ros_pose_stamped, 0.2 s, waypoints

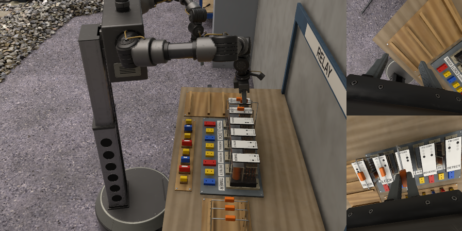R 586 -215 307, 14 -3 -99, -21 -98 0, 13. L 454 290 268, 9 4 -99, 38 -93 0, 71. Base. Camera 102 -1559 1255, 8 80 -60, 99 -12 -3
right_pose: {position: {x: 0.5858, y: -0.2150, z: 0.3067}, orientation: {x: 0.992, y: -0.106, z: 0.069, w: 0.007}}
right_gripper: {position: 0.0126}
left_pose: {position: {x: 0.4538, y: 0.2901, z: 0.2676}, orientation: {x: -0.980, y: -0.191, z: -0.050, w: 0.011}}
left_gripper: {position: 0.0707}
base: {forward: 0.0000, left: 0.0000, turn_left: 0.000}

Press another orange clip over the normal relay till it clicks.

right_pose: {position: {x: 0.5852, y: -0.2151, z: 0.2501}, orientation: {x: 0.992, y: -0.106, z: 0.071, w: 0.006}}
right_gripper: {position: 0.0000}
left_pose: {position: {x: 0.4540, y: 0.2906, z: 0.2673}, orientation: {x: -0.980, y: -0.191, z: -0.050, w: 0.011}}
base: {forward: 0.0002, left: 0.0000, turn_left: 0.000}
